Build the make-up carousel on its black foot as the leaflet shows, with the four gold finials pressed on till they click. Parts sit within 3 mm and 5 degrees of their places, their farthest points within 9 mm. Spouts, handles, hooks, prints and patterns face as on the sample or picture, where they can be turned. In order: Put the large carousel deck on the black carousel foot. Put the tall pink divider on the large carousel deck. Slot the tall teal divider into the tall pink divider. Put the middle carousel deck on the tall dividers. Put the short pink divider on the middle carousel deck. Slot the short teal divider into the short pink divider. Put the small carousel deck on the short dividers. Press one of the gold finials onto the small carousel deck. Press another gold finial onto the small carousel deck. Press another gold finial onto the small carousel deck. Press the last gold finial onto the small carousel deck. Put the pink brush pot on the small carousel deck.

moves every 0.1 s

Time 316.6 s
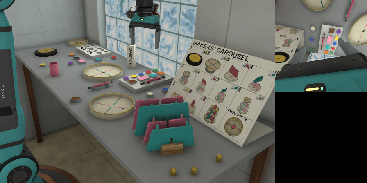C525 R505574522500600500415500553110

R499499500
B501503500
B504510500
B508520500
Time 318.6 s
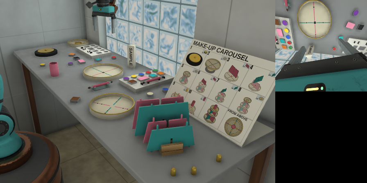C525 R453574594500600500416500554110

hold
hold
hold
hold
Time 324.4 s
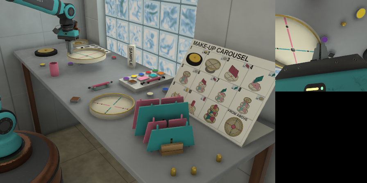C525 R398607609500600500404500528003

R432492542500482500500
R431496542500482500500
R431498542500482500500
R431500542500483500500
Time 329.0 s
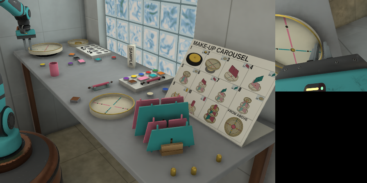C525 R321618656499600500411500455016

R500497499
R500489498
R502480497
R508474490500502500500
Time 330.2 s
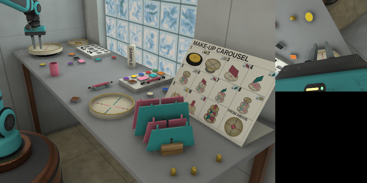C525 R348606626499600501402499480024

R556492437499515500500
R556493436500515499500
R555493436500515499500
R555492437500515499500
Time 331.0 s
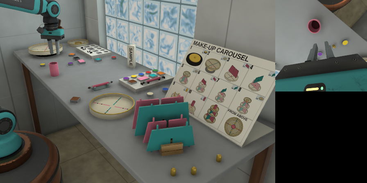C525 R389601582499600501401498517024

R554493439499514499500
R554493439499514499500
R553492439499514499500
R554492439499515499500
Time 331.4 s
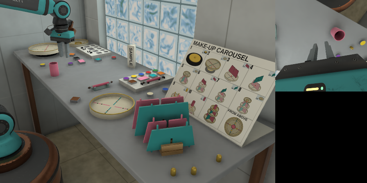C525 R407599562499600501406498533024

R555493438499515499500
R556493437499515499500
R557492436499515499500
R556492436499515499500
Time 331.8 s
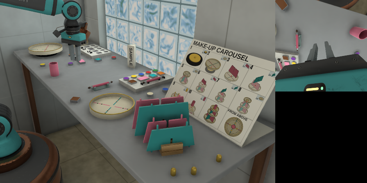C525 R426597542499600502413498549024

R556493436499515499500
R556493437499515499500
R557493437499515500500
R557492437498515500500
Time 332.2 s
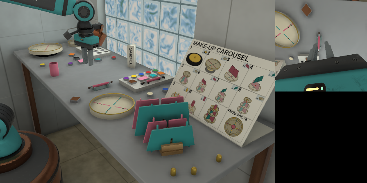C525 R445595521499600502423498564024

R557492436498515500500
R556492436499515499500
R556493436499515499500
R556493436499515499500
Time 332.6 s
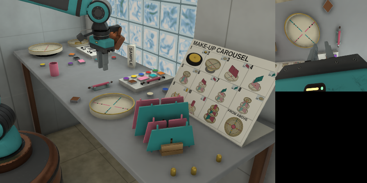C525 R464593500499600502436498576024

R556493437499515500500
R556493437499515500500
R556492437499515500500
R556493437499515499500
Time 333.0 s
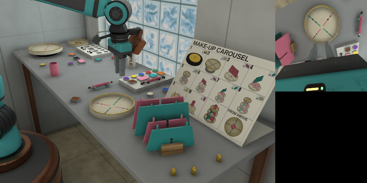C525 R483590480499600502450498587024

R556492437499515499500
R556493437499515499500
R556493437499515500500
R555494438499514500500
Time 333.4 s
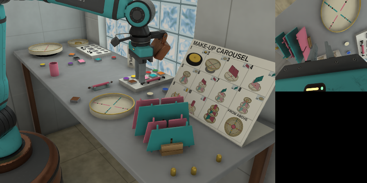C525 R502588459500600502466498594024

R551496442499513500500
R541502453500511500500
R529508467500508499500
R515508481
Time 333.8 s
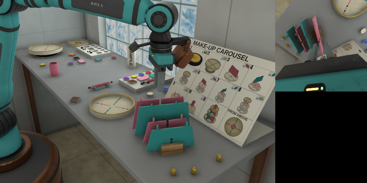C525 R516589444500600502478498598024

R506505492
hold
R500499500499500500500
hold
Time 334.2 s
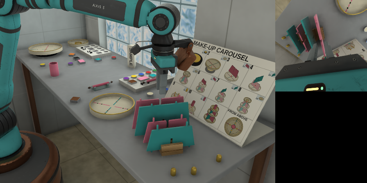C525 R517590443500600501479499598024

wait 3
R498499500
R497499501
hold
hold
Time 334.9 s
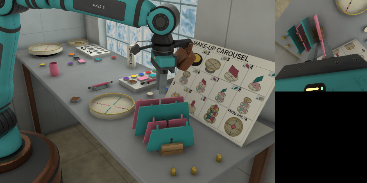C525 R517590443500600501479499598024

hold
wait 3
R498507499
R498516498500501500500
R498524498
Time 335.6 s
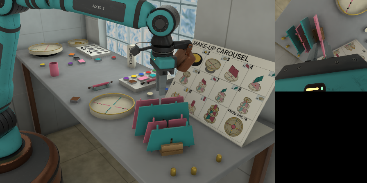C525 R517592443500600501479499598024

R499526499
R499525500
R499522500
R499514500
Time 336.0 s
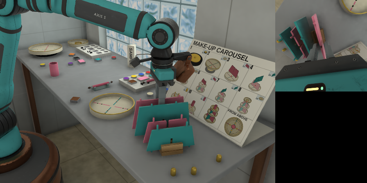C525 R517602443500600501479499598024

hold
hold
hold
R498498500499500500475
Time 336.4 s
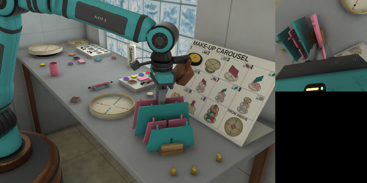C525 R517603443500600501479499598024

hold
hold
hold
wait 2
R499488499
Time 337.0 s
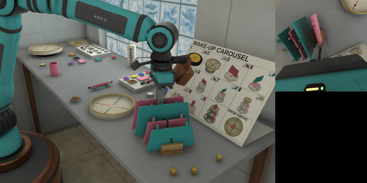C525 R517603443500600500479500598005

R498477501
R494467506500499499500
R488467515500497499500
R476474533500494500500
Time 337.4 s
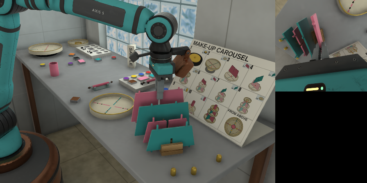C525 R515595445500600500478500598005

R464482549500491500500
R455489562500489500500
R450493567501488500500
R449495569501487500500
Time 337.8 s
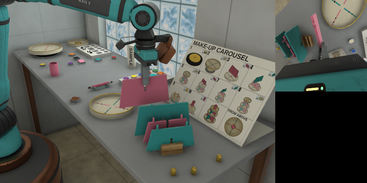C525 R502591463500600499467501594005

R448496569501487500500
R448495570501487500500
R448495570501487500500
R448494569501487500500
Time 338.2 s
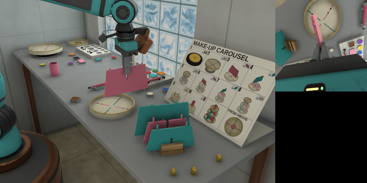C525 R485590486500600500453500588005

R448494569500487500500
R447494569500487500500
R447494570501487501500
R448494570501486501500
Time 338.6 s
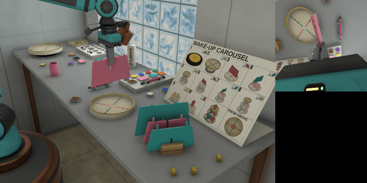C525 R469589507501600499442501581005

R448494570501486501500
R448494570501486500500
R447494569501487500500
R447493569501487500500
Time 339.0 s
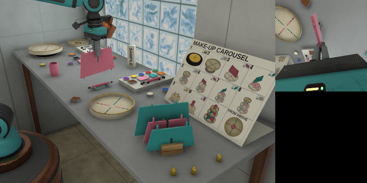C525 R449587533501600499428501569005

R447494570501487500500
R448494570501487501500
R448494570501487501500
R448494570501487501500
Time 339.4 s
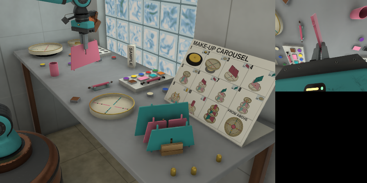C525 R432585556500600499418501557005

R448494570501486500500
R447494570501486500500
R447495569501486501500
R447496570501487501500
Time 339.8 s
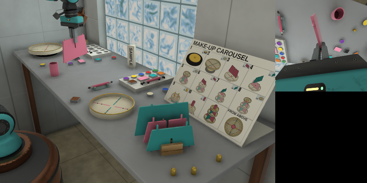C525 R414584579501600499410501543005

R448496570501487501500
R448496570501487501500
R447497570501487501500
R447498570501487501500
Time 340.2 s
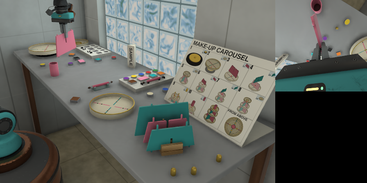C525 R396583602501600500404501529005

R447498570501487500500
R447499569500487501500
R447500569500487501500
R446502569500487501500
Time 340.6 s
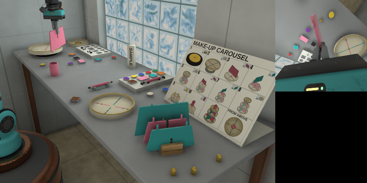C525 R378583625501600499401501514005

R446503570501487500500
R446504569501487500500
R446506568501487501500
R448510566500488501500
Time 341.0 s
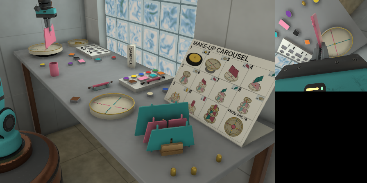C525 R360585648501600500400501499005

R452513561500489501500
R462516548500491500500
R474516533501494500500
R487511517
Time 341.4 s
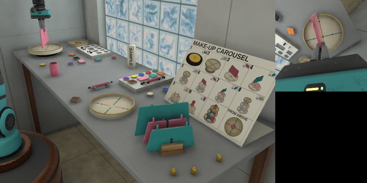C525 R346589664501600499401501488005

R495505507501499501500
hold
hold
hold
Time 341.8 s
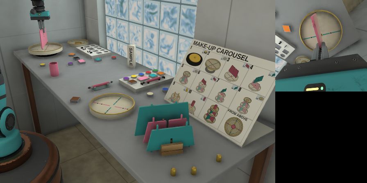C525 R344592667500600500401500487005

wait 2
R501498498
hold
R502499498
R501499498
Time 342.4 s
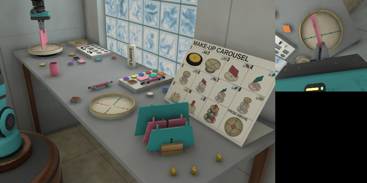C525 R344592667500600500401500487005

hold
hold
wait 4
R500503500
R501508500499500500500
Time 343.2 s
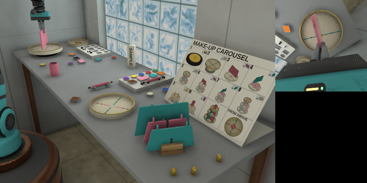C525 R344592667500600500401500487005

R501510500
R501508499
R500505499
R500504498
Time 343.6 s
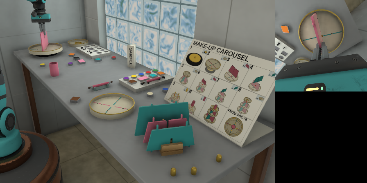C525 R345596667500600499401500487005

R500504499
R500504499
R500503499
R500503499
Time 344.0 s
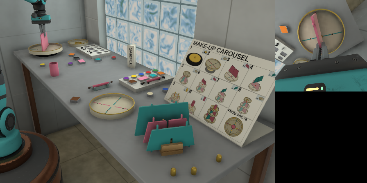C525 R344598667500600499401500487005

R500503498
R500504499
hold
hold
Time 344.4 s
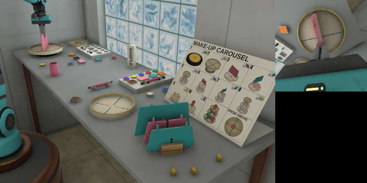C525 R344599667500600500401500487005

R500505498
R500505498
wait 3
R500501499
R500499499500500500513
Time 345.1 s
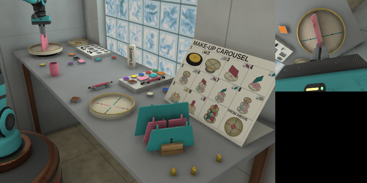C525 R344599667500600500401500487005

R500498499
hold
hold
R501496498
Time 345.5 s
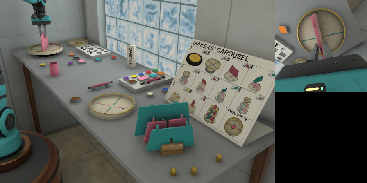C525 R344599667500600500401500487018

R501487498
R501477497
R504467493500501500500
R509465485500502500500
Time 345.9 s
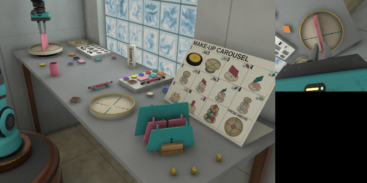C525 R345592666500600499401500487018

R521470468500505500500
R533477451500507500506
R543484438500510500500
R547489432500511500500
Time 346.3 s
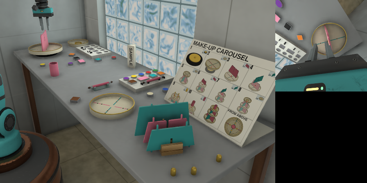C525 R356584651500600500400500496024

R549494430500512500500
R550496429500512500500
R551497429500512500500
R551498429499512499500
